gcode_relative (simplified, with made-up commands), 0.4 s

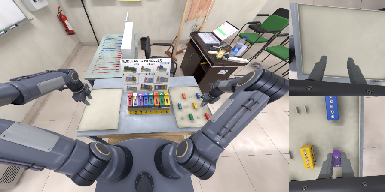R 434 -507 45, 0 1 -100, 0 -100 -1, 15. L 412 357 181, 0 0 -100, 100 0 0, 42. Base. Head -2 54. Camera 46 -4 729, 58 -2 -81, -4 -100 0

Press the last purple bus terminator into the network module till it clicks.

T1 G91 G1 X0.6 Y32.5 Z78.8 A0.0 B0.0 C0.0 S0.0
